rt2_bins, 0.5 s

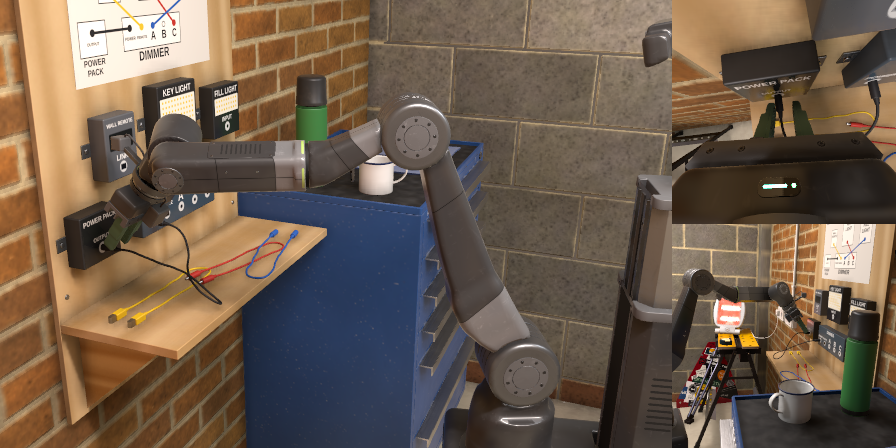R 740 15 133, 57 -17 -80, -28 -96 0, 24. Base. Camera 188 1148 589, 15 -93 -33, -99 -16 1

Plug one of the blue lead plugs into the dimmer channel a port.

0 83 69 126 130 128 65 193 128 128 128
